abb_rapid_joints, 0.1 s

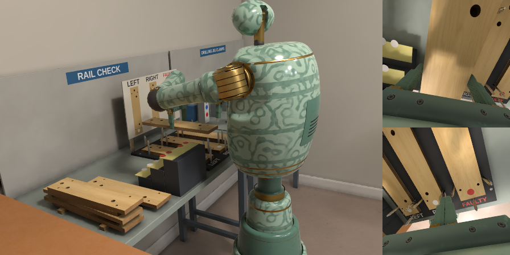R joints 69 70 -75 118 111 -92 85, 392 -295 159, 3 18 -98, -18 -97 -18, 0. L joints 79 4 -79 78 114 -119 113, 464 -31 181, 0 0 -100, 0 -100 0, 91. Torso joints 409. Base. Camera -444 1205 623, 54 -79 -29, -84 -54 -6
T_ROB_R: MoveAbsJ [68.9,69.9,-75.3,118.0,111.5,-92.2,84.6], vmax, fine, tool0;
T_ROB_R: g_MoveTo 0.0;
T_ROB_L: MoveAbsJ [79.2,3.8,-79.0,78.5,113.5,-119.0,112.9], vmax, fine, tool0;
T_ROB_L: g_MoveTo 90.7;
Set_torso [409.1];
Set_base [0.0,0.0,0.0];

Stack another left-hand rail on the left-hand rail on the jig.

T_ROB_R: MoveAbsJ [67.7,69.4,-75.0,120.3,109.1,-88.5,88.1], vmax, fine, tool0;
T_ROB_L: MoveAbsJ [76.1,1.1,-78.1,71.0,107.6,-115.9,106.1], vmax, fine, tool0;
T_ROB_L: g_MoveTo 80.5;
